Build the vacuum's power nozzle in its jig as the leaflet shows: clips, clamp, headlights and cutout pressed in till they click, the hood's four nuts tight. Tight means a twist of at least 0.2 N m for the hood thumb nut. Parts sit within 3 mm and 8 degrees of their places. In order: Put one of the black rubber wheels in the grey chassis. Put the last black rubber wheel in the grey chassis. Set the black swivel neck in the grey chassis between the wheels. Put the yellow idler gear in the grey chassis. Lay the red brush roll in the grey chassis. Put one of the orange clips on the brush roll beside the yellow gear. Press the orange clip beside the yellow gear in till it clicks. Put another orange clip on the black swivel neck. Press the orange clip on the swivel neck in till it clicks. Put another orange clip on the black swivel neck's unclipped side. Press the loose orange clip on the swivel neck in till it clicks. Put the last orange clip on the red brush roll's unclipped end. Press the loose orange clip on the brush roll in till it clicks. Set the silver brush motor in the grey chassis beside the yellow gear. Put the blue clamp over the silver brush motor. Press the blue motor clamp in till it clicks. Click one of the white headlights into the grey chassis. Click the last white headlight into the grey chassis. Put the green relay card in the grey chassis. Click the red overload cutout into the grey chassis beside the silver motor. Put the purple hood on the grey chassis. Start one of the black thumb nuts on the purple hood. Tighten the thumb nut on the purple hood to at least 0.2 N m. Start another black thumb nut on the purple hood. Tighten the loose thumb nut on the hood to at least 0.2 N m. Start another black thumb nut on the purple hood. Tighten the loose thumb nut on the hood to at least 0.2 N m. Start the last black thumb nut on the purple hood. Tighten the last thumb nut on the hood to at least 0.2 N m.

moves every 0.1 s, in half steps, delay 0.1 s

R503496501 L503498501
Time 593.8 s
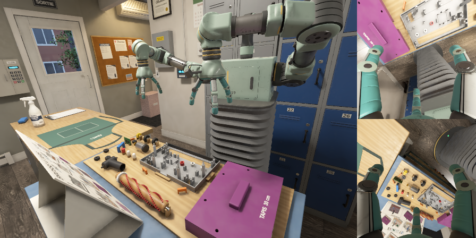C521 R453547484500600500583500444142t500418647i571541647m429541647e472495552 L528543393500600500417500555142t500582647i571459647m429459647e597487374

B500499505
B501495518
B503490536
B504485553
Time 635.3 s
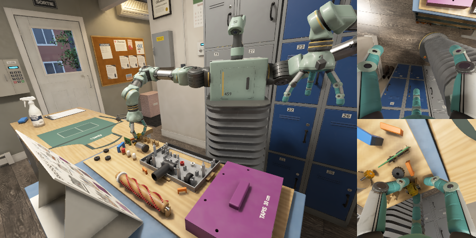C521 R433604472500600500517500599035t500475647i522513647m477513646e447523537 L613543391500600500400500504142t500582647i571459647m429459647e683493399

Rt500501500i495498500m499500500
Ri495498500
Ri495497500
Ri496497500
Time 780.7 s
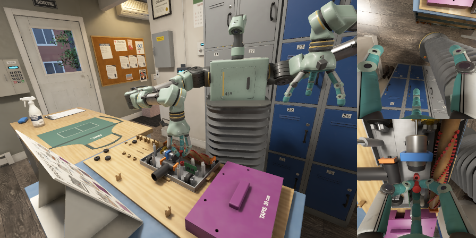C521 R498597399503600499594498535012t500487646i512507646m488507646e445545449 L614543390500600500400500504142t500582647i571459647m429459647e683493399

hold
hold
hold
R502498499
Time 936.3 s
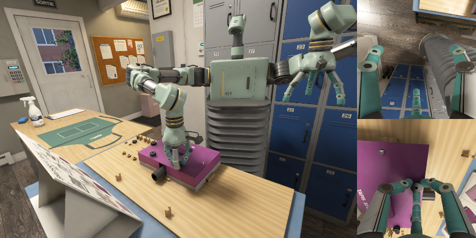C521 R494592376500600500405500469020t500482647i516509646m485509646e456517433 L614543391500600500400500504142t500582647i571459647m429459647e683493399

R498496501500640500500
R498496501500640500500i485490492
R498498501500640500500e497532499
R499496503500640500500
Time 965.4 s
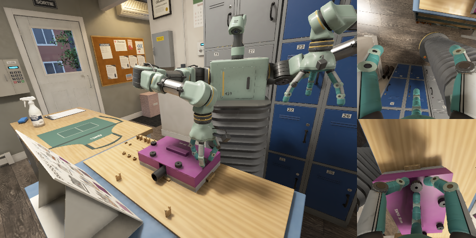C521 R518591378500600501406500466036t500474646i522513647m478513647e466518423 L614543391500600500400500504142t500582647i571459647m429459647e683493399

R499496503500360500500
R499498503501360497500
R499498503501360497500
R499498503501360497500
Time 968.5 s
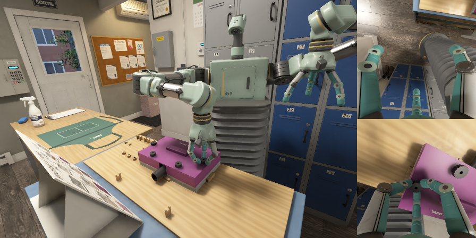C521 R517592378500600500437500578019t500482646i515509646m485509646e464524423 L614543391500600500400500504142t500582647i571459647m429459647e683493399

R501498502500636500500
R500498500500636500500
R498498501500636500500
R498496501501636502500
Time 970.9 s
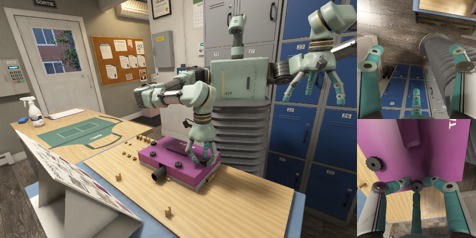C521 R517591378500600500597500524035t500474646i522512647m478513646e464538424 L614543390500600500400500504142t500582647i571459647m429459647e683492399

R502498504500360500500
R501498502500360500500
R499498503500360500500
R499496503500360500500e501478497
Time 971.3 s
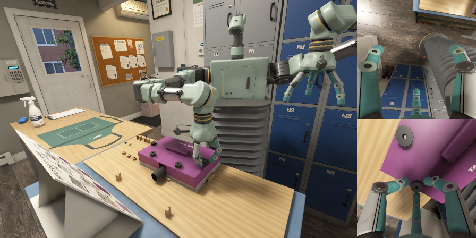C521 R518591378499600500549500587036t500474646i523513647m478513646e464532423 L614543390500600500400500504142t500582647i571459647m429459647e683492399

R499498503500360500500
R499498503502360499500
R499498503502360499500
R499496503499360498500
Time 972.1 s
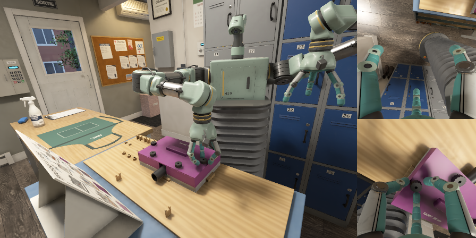C521 R517591378500600500410500544036t500474646i523513647m478513646e464522423 L614543390500600500400500504142t500582647i571459647m429459647e683492399

R501498502500360500500
R501496502500360500500
R499496503500360500500
R499498503500360500500
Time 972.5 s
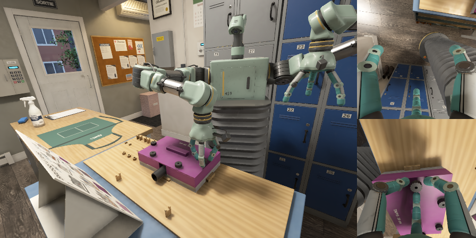C521 R518591378500600500407500464036t500474646i523513647m478513646e465518423 L614543390500600500400500504142t500582647i571459647m429459647e683492399

R499498503500360500500
R499498503500360500500
R499498503500360500500
R499498503500360500500
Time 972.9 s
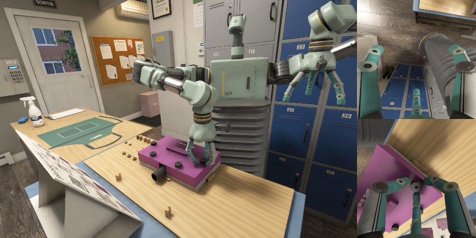C521 R517591378500600500462500408036t500474646i523513647m478513646e466514423 L614543390500600500400500504142t500582647i571459647m429459647e683492399

R501498502502368499500
R499496503500406500500
R501496502500450500500
hold
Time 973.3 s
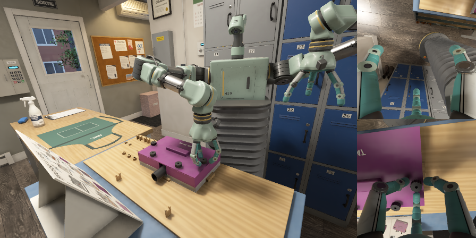C521 R518591378500600500530500404036t500474646i523513647m478513646e467511423 L614543390500600500400500504142t500582647i571459647m429459647e683492399

R499498503
R499498503500500500500
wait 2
Rt500503500i496498500m503498500
R499500503500504500500t500504500
R499500503500524500500i496498500m503498500
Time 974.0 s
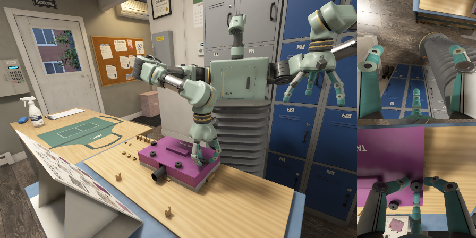C521 R518591378500600500533500406033t500476646i521512647m479512646e467510423 L614543390500600500400500504142t500582647i571459647m429459647e683492399

R499500503500550500500t500504500i496498500m504498500
R499498503500586500500t500504500i496498500
R499498503500612500500t500504500i496498500m504498500
R499498503500630500500t500499500i499500500m504498500
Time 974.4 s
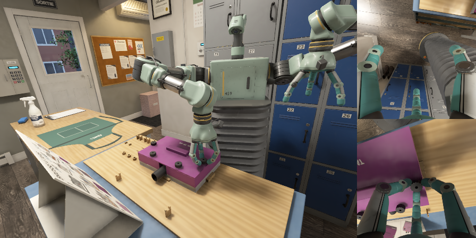C521 R517592378500600500502500400024t500480646i518510647m483510646e467511423 L614543390500600500400500504142t500582647i571459647m429459647e683492399

R501498502500636500500m504498500
R501498502498640501500t500502499i496498498m502498499
R502498504500640500500t500509497i490494495m506495496
R500498504498640501500t500513495i485491492m513491492
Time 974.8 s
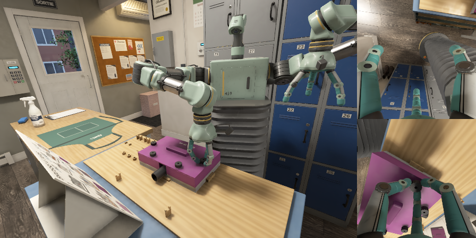C521 R517592378500600500430500428022t500480646i516509646m485511647e466514423 L614543390500600500400500504142t500582647i571459647m429459647e683492399

R500498504500640500500t500514494i483491491m515489490
R499498503500640500500e494530501
R499496503500640500500m514490491
R501496502500638500500t500512495m514490492
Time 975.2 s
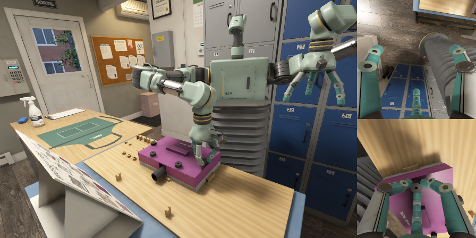C521 R517592378500600501400500502019t500482646i515509646m486510646e465518423 L614543390500600500400500504142t500582647i571459647m429459647e683492399

R501496502498638501500
R501498502498638501500
R501498502498640501500
R501498502500640500500
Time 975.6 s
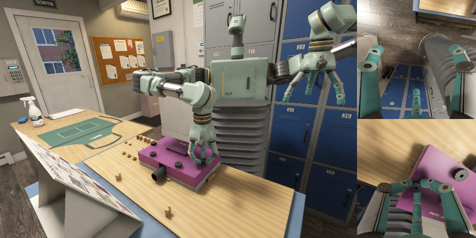C521 R517592378500600500432500573019t500482646i515509646m486510646e464523423 L614543391500600500400500504142t500582647i571459647m429459647e683493399

R501496502500640500500
R501498502500640500500e501538497
R501498502500640500500
R499498503500640500500
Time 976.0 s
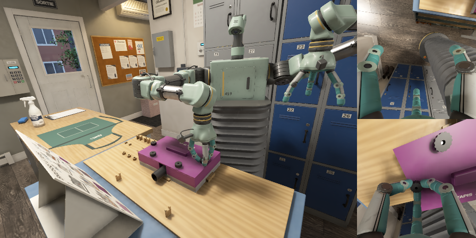C521 R518592378500600500506500600019t500482646i515509646m486511646e464528424 L614543390500600500400500504142t500582647i571459647m429459647e683493399

R498496501500638500500
R498498501500638500500
R500498500500640500500i484492491
R498498501500640500500
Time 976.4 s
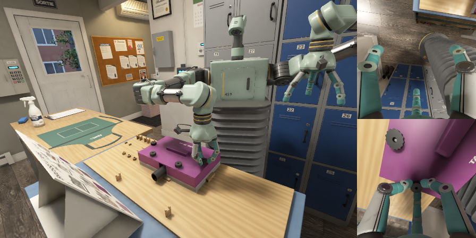C521 R518592378500600500576500564019t500482646i515509646m486511646e464534424 L614543390500600500400500504142t500582647i571459647m429459647e683493399

R498498501500640500500
R499498503500638500500
R499498503500640500500
R499498503500640500500e513544498
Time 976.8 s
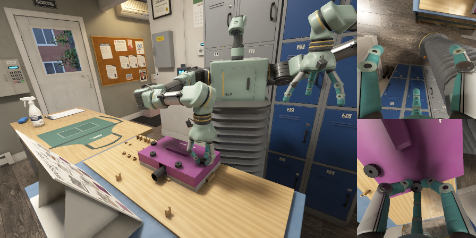C521 R518592378500600500599500489019t500482646i515509646m486511646e464540424 L614543390500600500400500504142t500582647i571459647m429459647e683493399

R498498501500632500500t500509496i487494494m511492494
R498498501500596500500t500503499i495498498m504497498
Rt500499500i501500500m499500500
R499496503500498500500t500498500i502501500m498501500
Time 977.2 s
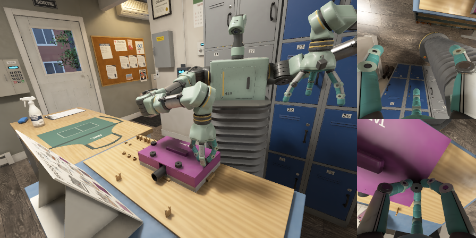C521 R518592378500600500569500428021t500482646i516510647m486511646e466546424 L614543390500600500400500504142t500582647i571459647m429459647e683493399

R499496503500458500500t500497500i502502500m497501500
R499496503500416500500t500496500i503502500m496502500
R499496503500386500500t500495500i505503500m495502500
R499496503500368500500t500496500i504502500m495501500
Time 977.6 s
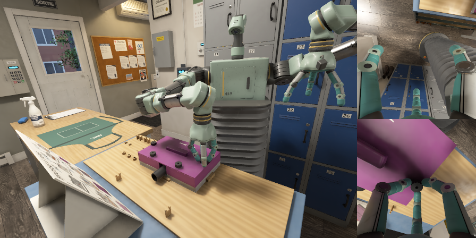C521 R517592378500600500585500448028t500478646i519511647m482513646e465545424 L614543390500600500400500504142t500582647i571459647m429459647e683493399

R501496502500362500500t500497500
R501496502500360500500
R501498502500360500500i501500500
R499498503500360500500
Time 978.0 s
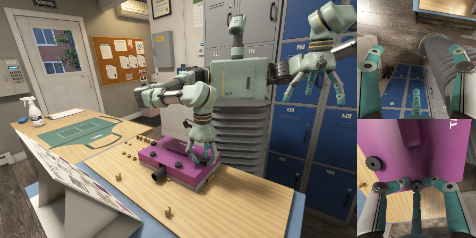C521 R518592378500600500597500525035t500474646i522513647m478513646e464538424 L614543391500600500400500504142t500582647i571459647m429459647e683493399

R499498503499360498500
R500496504499360498500
R500496504500360500500
R499496503500360500500
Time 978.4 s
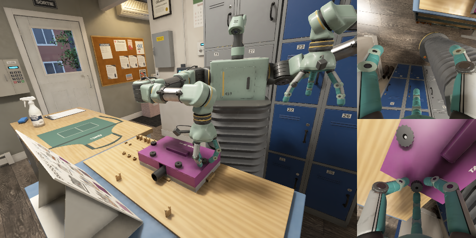C521 R518592378500600500548500588036t500474646i522513647m478513646e464532424 L614543390500600500400500504142t500582647i571459647m429459647e683493399

R499498503500360500500
R501498502500360500500
R501498502500360500500
R501498502500360500500e504478498
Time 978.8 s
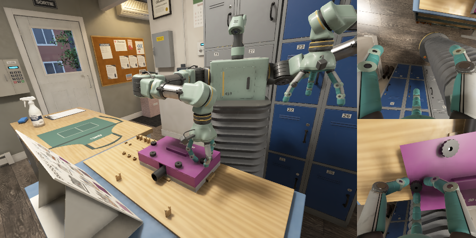C521 R518592378500600500469500595036t500474646i522513647m478513646e464526423 L614543390500600500400500504142t500582647i571459647m429459647e683493399

R499498503500360500500
R499496503500360500500
R499496503500360500500
R499496503500360500500
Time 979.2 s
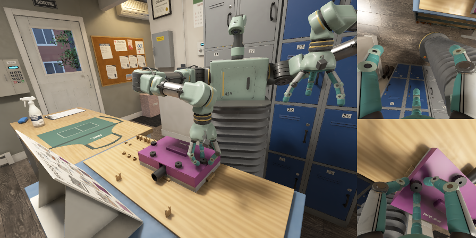C521 R518592378500600500410500543036t500474646i522513647m478513646e464522423 L614543390500600500400500504142t500582647i571459647m429459647e683493399

R499498503502360499500
R499498503502360499500
R501498502502360499500
R501496502499360498500
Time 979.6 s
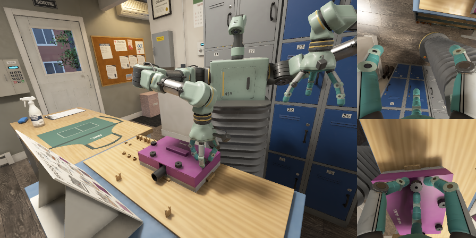C521 R517592378500600501407500464036t500474646i522513647m478513646e465517423 L614543390500600500400500504142t500582647i571459647m429459647e683493399

R499498503499360498500
R499498503499360498500
R499498503500360500500
R499498503500360500500
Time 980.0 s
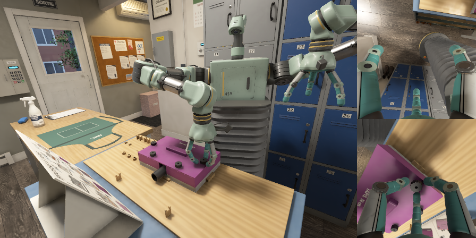C521 R517592378500600500463500407036t500474646i522513647m478513646e466514423 L614543390500600500400500504142t500582647i571459647m429459647e683493399

R501496502500368500500
R499496503500406500500
R501498502500448500500
R499498503
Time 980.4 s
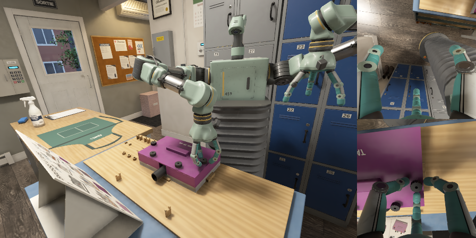C521 R518591378500600500530500405036t500474646i522513647m478513646e467511423 L614543390500600500400500504142t500582647i571459647m429459647e683493399

hold
hold
R499498503t500504500i496498500m502498500
R499498503500506500500t500505500i496497500m503497500
R499500503500524500500i496497500
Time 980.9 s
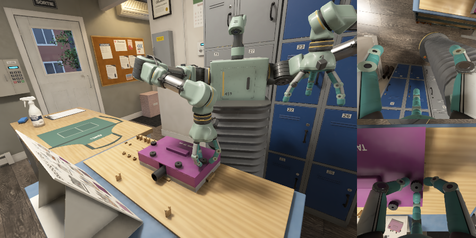C521 R518592378500600500534500406033t500476646i521512647m479513646e468510423 L614543390500600500400500504142t500582647i571459647m429459647e683493399

R499498503500550500500t500505500i495497500m503498500
R499498503500586500500t500505500i495497500m504498500
R499498503498614501500i495498500
R499498503498632501500t500499500i499500499m504498500
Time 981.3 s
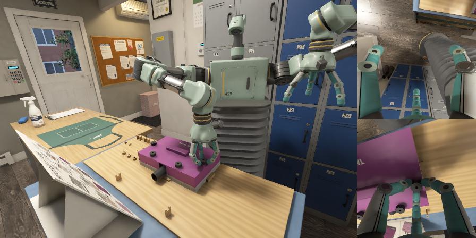C521 R518592378500600501503501400023t500481647i517509647m482510646e467511423 L614543390500600500400500504142t500582647i571459647m429459647e683493399

R499500503500638500500t500501499i497499499m501500500
R498500501500638500500t500506497i491496496m506497497
R501500502500638500500t500512495i484492493m511493494
R499498503500640500500t500515494i481491490m515490491
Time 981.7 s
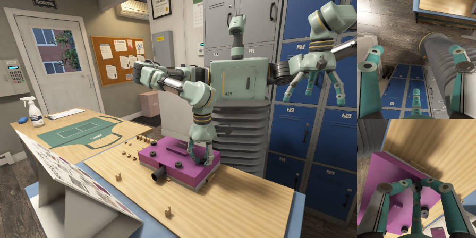C521 R518592378500600501431500428021t500481646i517508647m484510646e466514423 L614543390500600500400500504142t500582647i571459647m429459647e683493399

R499496503498640501500
R499498503500640500500i483491491e492532502
R499498503500640500500m514490492
R499498503500640500500
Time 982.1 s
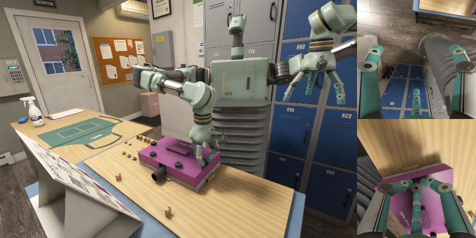C521 R518592378500600500400500500019t500483646i515508647m485510646e465518423 L614543390500600500400500504142t500582647i571459647m429459647e683493399

R499498503500640500500
R499498503501640502500
R499498503500640500500
R499498503500640500500
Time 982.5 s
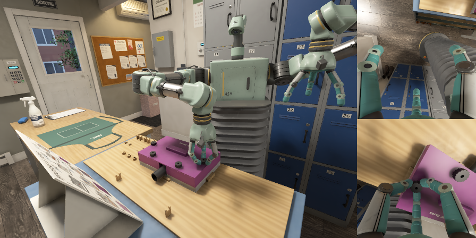C521 R518592378500600500432500573019t500483646i515508647m485509646e464523423 L614543390500600500400500504142t500582647i571459647m429459647e683493399

R499498503498640501500
R499498503501640502500
R499498503501640502500
R499498503500640500500
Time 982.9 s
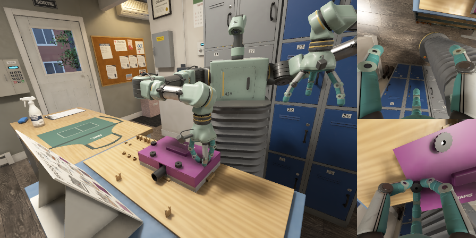C521 R517592378500600500506500600019t500483646i515508647m484509646e464528424 L614543390500600500400500504142t500582647i571459647m429459647e683493399

R499498503500640500500
R499498503500640500500e505540497
R501498502500638500500
R501498502500638500500
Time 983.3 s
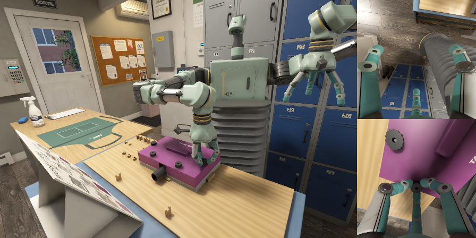C521 R517592378500600500577500564019t500483646i515508647m484510646e464533424 L614543390500600500400500504142t500582647i571459647m429459647e683493399

R501498502500640500500m514489492
R499498503500640500500
R499498503500640500500
R499498503500640500500
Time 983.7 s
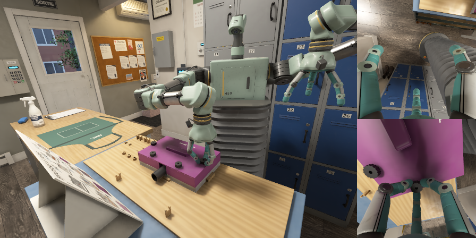C521 R518592378500600500599500488019t500483646i515508647m485509646e464540424 L614543391500600500400500504142t500582647i571459647m429459647e683492399

R501498502500632500500t500510496i487492493m511491494
R501498502500598500500t500503499i496497498m504497498
Rt500499500i501500500m499500500
R499496503500498500500t500498500i502502500m498501500
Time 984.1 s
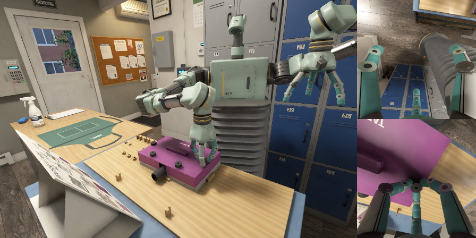C521 R518592378500600500569500427021t500482647i516508647m484510646e465546424 L614543390500600500400500504142t500582647i571459647m429459647e683493399

R499496503500456500500t500497500i502502500m497502500
R499496503500414500500t500496500i503503500m496502500
R499496503500386500500t500494499i506504499m494503500e496474497
R499496503500368500500i504503499m496502500
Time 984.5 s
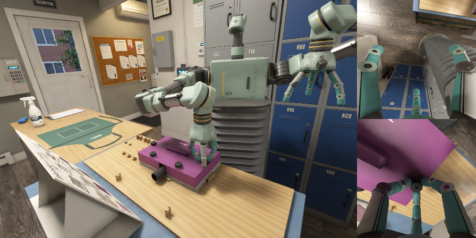C521 R518592378500600501585500448028t500478647i519510647m481512646e465544424 L614543390500600500400500504142t500582647i571459647m429459647e683493399

R499496503500362500500t500497500i503502500
R499496503500360500500
R499498503500360500500
R501498502499360498500
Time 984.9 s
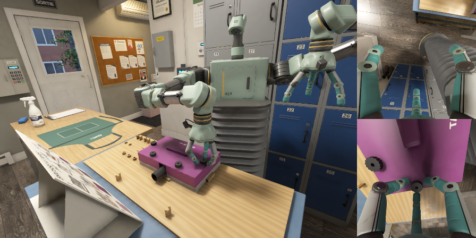C521 R517592378500600501597500525036t500474647i523513647m478513646e464538424 L614543390500600500400500504142t500582647i571459647m429459647e683493399

R501498502499360498500
R499498503499360498500
R499498503500360500500
R499496503500360500500
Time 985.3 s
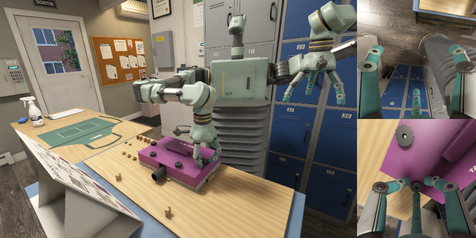C521 R518592378500600500548500588036t500474647i523513647m478513646e464532424 L614543390500600500400500504142t500582647i571459647m429459647e683493399

R499496503500360500500
R499496503500360500500
R499498503500360500500
R501498502500360500500
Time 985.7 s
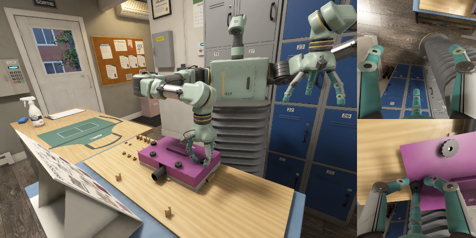C521 R517592378500600500469500595036t500474647i523513647m478513646e464526423 L614543390500600500400500504142t500582647i571459647m429459647e683493399

R501498502499360498500
R501496502499360498500
R499498503500360500500
R499496503500360500500
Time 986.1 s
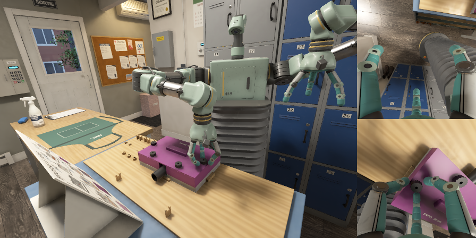C521 R518592378500600500410500543036t500474647i523513647m478513646e465521423 L614543390500600500400500504142t500582647i571459647m429459647e683493399

R499498503500360500500
R499496503500360500500
R499498503500360500500
R499498503500360500500
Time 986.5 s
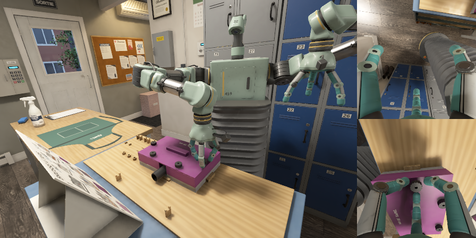C521 R517592378500600500407500464036t500474647i523513647m478513646e465517423 L614543390500600500400500504142t500582647i571459647m429459647e683493399

R499498503500360500500
R499498503502360499500
R501498502500360500500
R501498502502360499500
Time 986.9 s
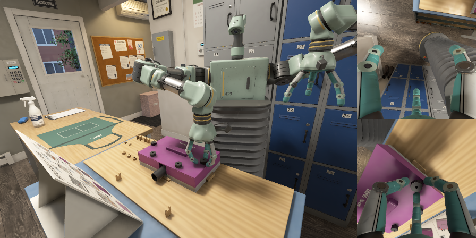C521 R517592378500600500462500407036t500474647i523513647m478513646e466513423 L614543390500600500400500504142t500582647i571459647m429459647e683493399

R501496502500368500500
R499496503500406500500
R499498503500450500500
hold
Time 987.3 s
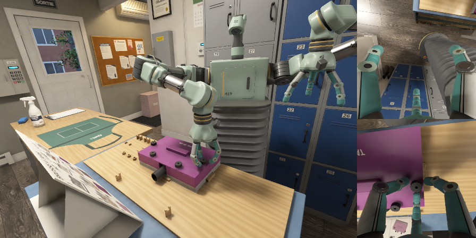C521 R518592378500600500530500405036t500474647i523513647m478513646e468510423 L614543390500600500400500504142t500582647i571459647m429459647e683493399

R499498503
hold
Rt500505500i496498500m503498501
Ri495497500
R499498503500504500500t500506500i495497500m504498500
